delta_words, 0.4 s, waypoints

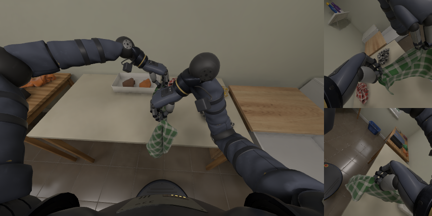R 1 341 239, 0 100 0, -100 0 0, 0, tips 18 50 121, 24 59 126, 4 53 124, -13 51 122, -27 52 109. L -1 339 417, 18 98 0, -98 18 -1, 0, tips 22 -47 121, 23 -60 127, 5 -46 121, -13 -49 122, -28 -52 110. Base. Head 0 50. Camera 1473, 0 77 64, 100 0 0

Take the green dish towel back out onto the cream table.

R left 1 near 1 tipaway 0t503526483i495476489m501491495r500500500l500500500 L left 2 tipaway 0t498472482i497526489m500502499r500500500l500499500 B500500472
